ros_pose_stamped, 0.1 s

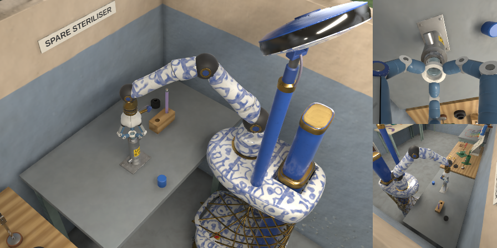R 496 290 199, 1 0 -100, -68 74 0, 30, tips 0 -25 132, 19 11 132, -20 11 132. Base. Camera -307 1059 1462, 38 -56 -73, -80 -59 4
pose: {position: {x: 0.4960, y: 0.2896, z: 0.1985}, orientation: {x: -0.363, y: 0.932, z: 0.000, w: 0.004}}
gripper: {position: 0.0304}
thumb: {thumb_x: 0.0000, thumb_y: -0.0248, thumb_z: 0.1319}
index: {index_x: 0.0191, index_y: 0.0106, index_z: 0.1318}
middle: {middle_x: -0.0203, middle_y: 0.0106, middle_z: 0.1319}
base: {forward: 0.0000, left: 0.0000, turn_left: 0.000}

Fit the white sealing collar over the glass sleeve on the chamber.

pose: {position: {x: 0.4955, y: 0.2888, z: 0.1892}, orientation: {x: -0.362, y: 0.932, z: 0.000, w: 0.004}}
gripper: {position: 0.0158}
thumb: {thumb_x: 0.0000, thumb_y: -0.0216, thumb_z: 0.1301}
index: {index_x: 0.0140, index_y: 0.0080, index_z: 0.1290}
middle: {middle_x: -0.0159, middle_y: 0.0079, middle_z: 0.1297}
base: {forward: 0.0002, left: 0.0000, turn_left: 0.000}
